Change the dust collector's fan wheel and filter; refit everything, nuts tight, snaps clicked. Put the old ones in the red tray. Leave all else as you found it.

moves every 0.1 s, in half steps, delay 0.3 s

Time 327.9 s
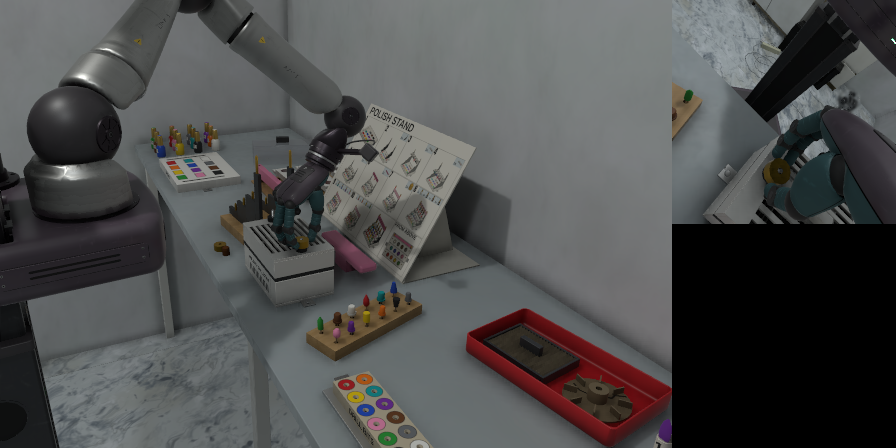C523 R485614504500600500421500439027t515524625i524566625m506567625r490542556l478542551e438506520

R498498498500492500500l500499504
R498498498500454500500m500501500r500500502l500500503
R498498498500410500500t500501500r500500502
R498498498500374500500
R498498498500358500500r500500502l500500501
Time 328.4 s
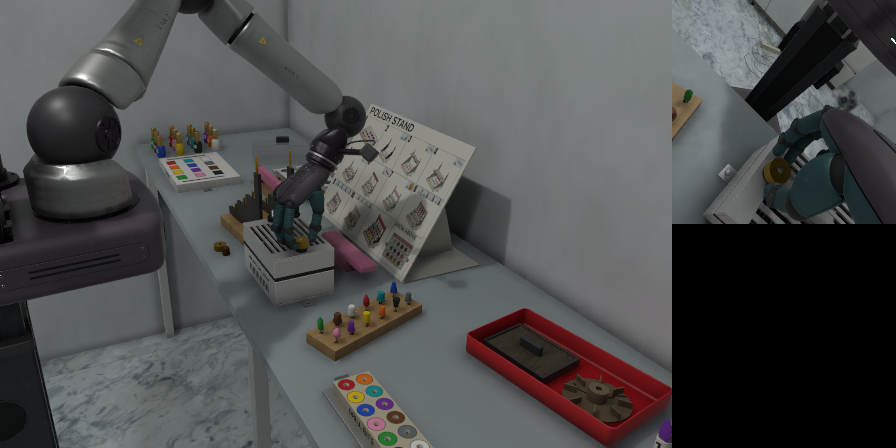C523 R485614504500600500422500437030t515524625i524569625m506569626r490540562l478540556e438506520

R498498498500352500500r500500502
R498498498498350500500
R498498500498350500500l501500501
R498498500498350498500r500500501
R498498500500352498500l501499501
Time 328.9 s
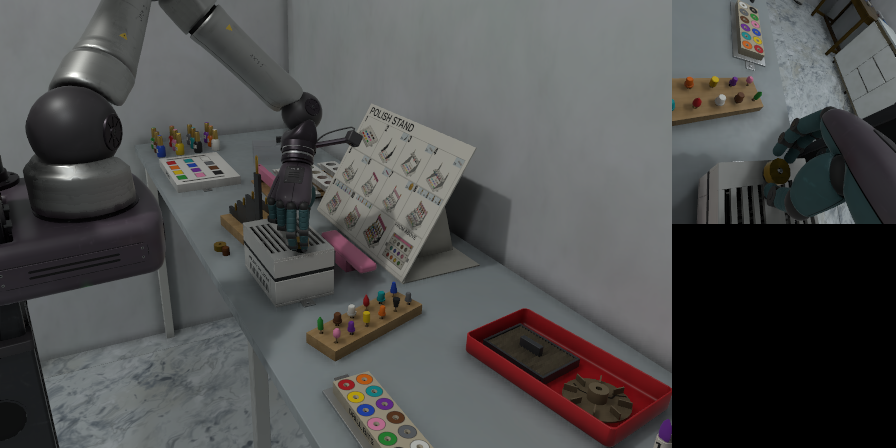C523 R485615504500600501498501400029t516525625i524569625m506569625r490540565l478540558e424501521

R498498498500352498500
R498500498500352500500
R498500498500350500500
R494500499500350500500e499534528
R494498497500350500500
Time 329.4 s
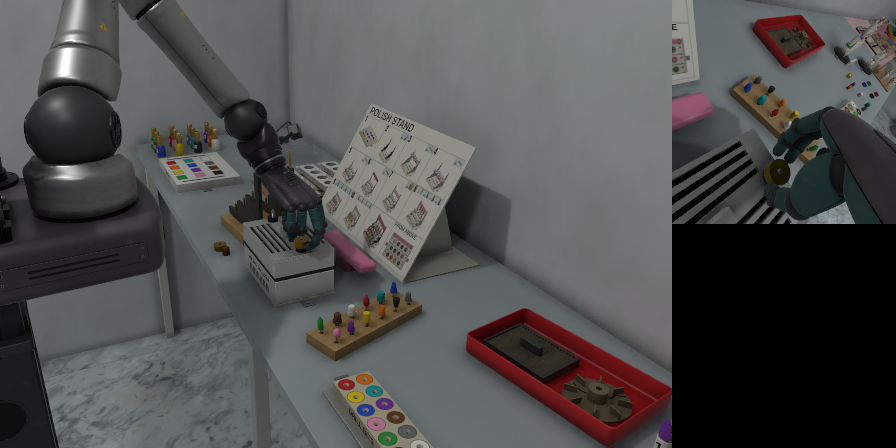C523 R486614504500600500585500448030t516524625i524569625m506569625r490540566l479539559e408493515

R493498497500352500500e570560548
R495498495500352500500e608562541
R497500495502352500500
R497498495502352500500e640552513
R499498496504352503500
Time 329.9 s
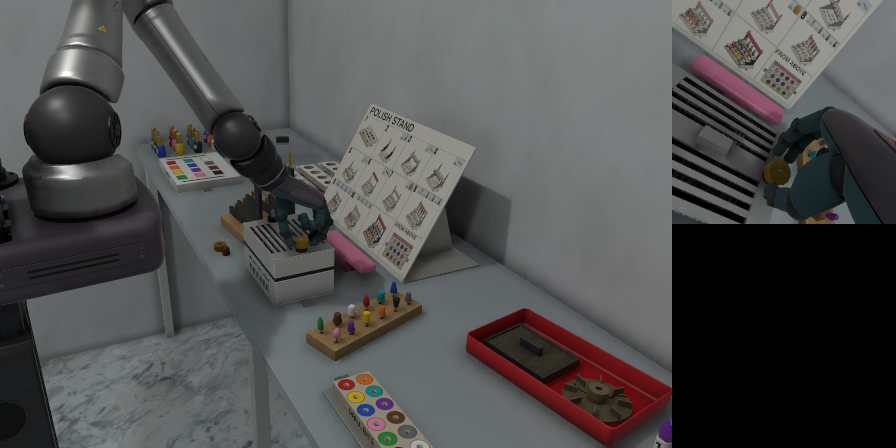C523 R486614504500600499588500548030t516524625i524569625m506569625r490540566l479539559e410498520

R499498494502352502500e612552499
R499498494502352502500
R500498492502352502500e564554504
R499498494502352502500e546550507
R501498494500350502500
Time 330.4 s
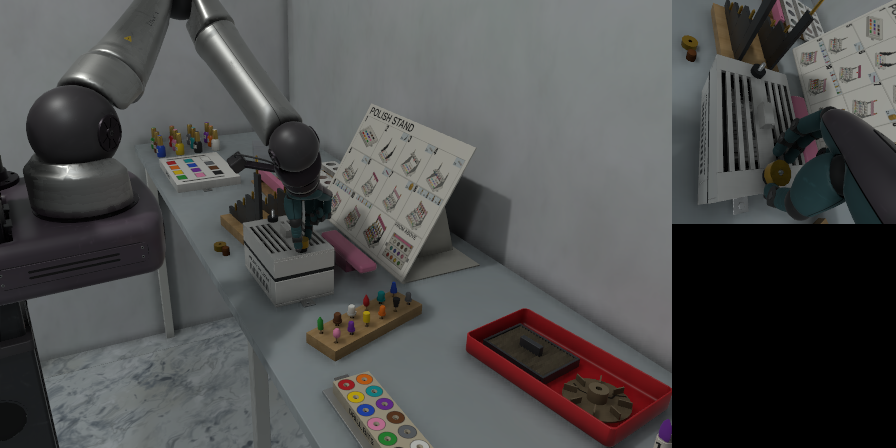C523 R485615504501600499503501600030t516524625i524569625m506569625r490540566l479539559e435508523

R501498496500352502500
R501498496500352502500e486540522
R500498498500354502500
R500500498500352500500t499506499i500497500m500495500
R500498498500352500500
